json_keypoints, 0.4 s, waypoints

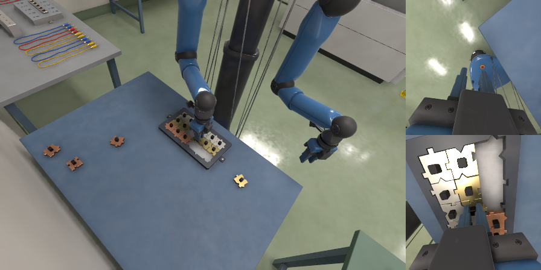R 308 -99 36, -1 0 -100, 87 -49 -1, 13. L 327 364 88, 0 0 -100, 24 -97 0, 28. Base. Camera 834 -70 791, -58 -2 -81, -20 97 12
{"right": {"points": [308.4, -99.7, 155.7, 293.6, -91.2, 35.8, 321.9, -107.3, 35.6]}, "left": {"points": [327.4, 363.8, 208.1, 333.0, 340.8, 88.1, 321.7, 387.0, 88.1]}, "base": [0.0, 0.0, 0.000]}

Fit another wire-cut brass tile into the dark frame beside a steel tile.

{"right": {"points": [307.8, -99.0, 154.4, 286.6, -87.1, 34.5, 328.0, -110.6, 34.3]}}
